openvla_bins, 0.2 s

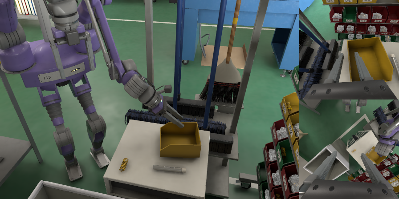R -219 -89 752, 2 80 60, 86 -33 40, 80. L 124 88 997, 73 57 38, -6 60 -80, 36. Camera 751, -2 -80 -60

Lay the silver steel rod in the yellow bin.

128 128 128 128 128 128 255 115 123 104 130 132 130 114
